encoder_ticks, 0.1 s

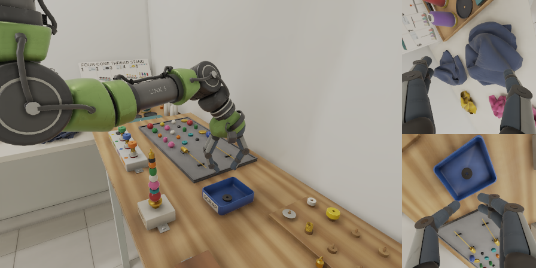R joints 19 -14 106 -27 -62 -134, 390 -371 79, -1 1 -100, -53 85 1, 32, tips 0 -25 145, 12 24 146, -12 24 147. L joints 28 8 94 -6 -108 -8, 520 466 149, 49 27 -83, -80 -25 -55, 126, tips 0 75 145, 12 -74 147, -12 -74 147. Torso joints 812. Base. Camera -157 -542 419, 84 37 -40, 41 -91 1
2260,1887,3253,1739,1338,523,32,0,-25,145,12,24,146,-12,24,147,2363,2144,3114,1975,824,1956,126,0,75,145,12,-74,147,-12,-74,147,812,0,0,2048

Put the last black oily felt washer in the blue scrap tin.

2118,1888,3265,1701,1278,615,32,0,-25,145,12,24,146,-12,24,147,2363,2144,3113,1976,824,1956,126,0,75,145,12,-74,147,-12,-74,147,812,0,0,2048
